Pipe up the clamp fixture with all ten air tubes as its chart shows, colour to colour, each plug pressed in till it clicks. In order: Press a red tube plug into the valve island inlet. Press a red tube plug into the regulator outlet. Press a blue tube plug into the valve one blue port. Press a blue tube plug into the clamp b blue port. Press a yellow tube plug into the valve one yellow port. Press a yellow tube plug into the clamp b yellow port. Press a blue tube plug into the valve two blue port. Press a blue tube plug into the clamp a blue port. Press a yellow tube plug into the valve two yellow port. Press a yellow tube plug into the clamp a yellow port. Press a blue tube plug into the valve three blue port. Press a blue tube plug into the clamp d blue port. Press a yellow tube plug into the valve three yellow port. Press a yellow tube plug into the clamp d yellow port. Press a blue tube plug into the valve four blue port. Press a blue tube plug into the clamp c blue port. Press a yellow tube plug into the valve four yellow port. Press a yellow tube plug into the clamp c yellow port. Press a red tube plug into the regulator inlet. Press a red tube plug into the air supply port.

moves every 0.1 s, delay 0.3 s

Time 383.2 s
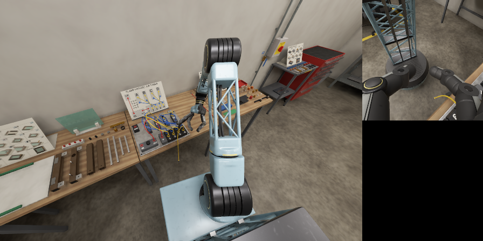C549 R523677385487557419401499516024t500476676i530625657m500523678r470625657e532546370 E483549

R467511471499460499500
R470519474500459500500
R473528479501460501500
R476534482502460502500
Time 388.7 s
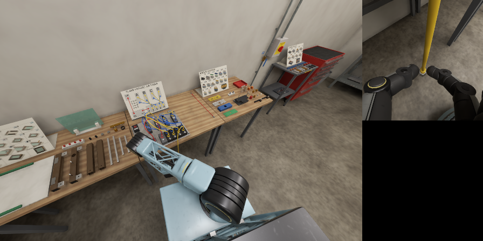C549 R492816387525570567594498467012t500482676i530625657m500517678r470625657e438658344 E483549

Rt500521489m500467482r500493506
Rt500523488i500492506m500465481r500492506
Rt500523488i500492506m500465481r500492506
Ri500492506r500492506
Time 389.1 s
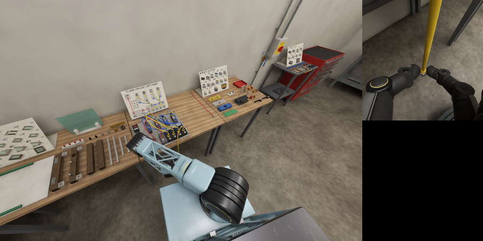C549 R492816387525570567594498467008t500484676i530623658m500515678r470624658e438658344 E483549

Ri500492505r500492505
Ri500492505r500492505
R498496497500499500500i500492505r500492505
R496489492501498500500i500492505r500492505e495492496
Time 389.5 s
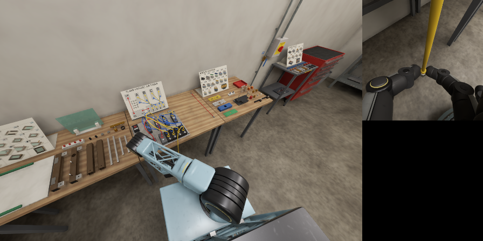C549 R492816387525570567594498467006t500485675i530615665m500515677r470615664e438658344 E483549

R493478482503496500500i500492505r500492505e488487487
R489465470505493499500i500493504r500491504e479482474
R485451461507491499500e472473463
R482440456508491499500e470465457
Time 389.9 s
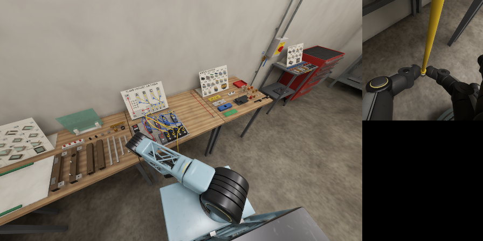C549 R491814386524570567595498469006t500485675i530604672m500515677r470604671e437657343 E483549

R483437461506495499500e475455463
R485440474503502500500e484444478
R487443485501507500500
R489447493499510500500e497435490
